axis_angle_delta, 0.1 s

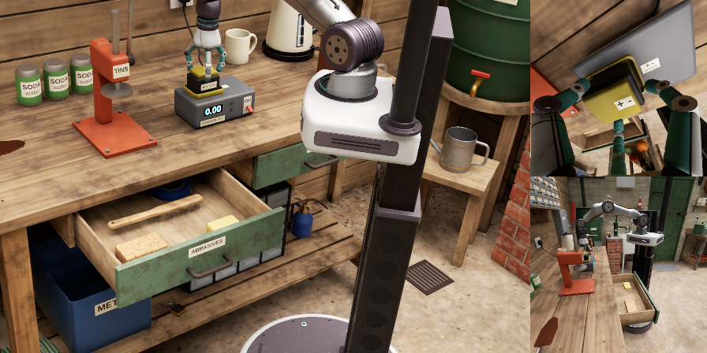R 441 -295 1002, 0 0 -100, -98 21 0, 75, tips 0 -46 123, 37 21 123, -38 22 123. Camera 75 1545 1865, 8 -84 -54, -99 -15 8

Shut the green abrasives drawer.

position: -0.1 0.4 3.5; rotation: 0.36 0.70 -0.62 0.2; gripper: 7.3; thumb: 0.0 0.2 0.0; index: -0.1 -0.1 0.0; middle: 0.2 -0.1 0.0
